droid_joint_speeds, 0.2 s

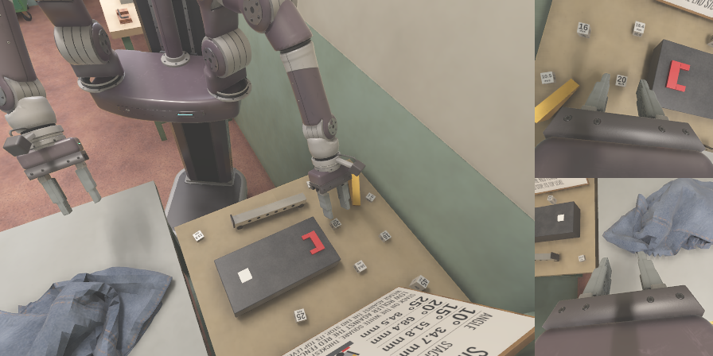R joints -9 6 24 117 110 18 50, 481 -54 205, 55 38 -74, 56 -83 -1, 46. L joints 49 -7 82 71 98 9 70, 377 505 74, 48 32 -82, 57 -82 0, 46. Torso joints 679. Base. Camera 749 323 701, -59 -1 -81, -6 100 4

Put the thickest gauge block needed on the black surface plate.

[0.00, 0.00, 0.00, 0.00, 0.00, 0.00, 0.00, 0.52, 0.01, 0.34, 0.36, -0.67, 0.09, 0.06, -0.18, 0.51, 0.000, 0.000, 0.000, 0.00]
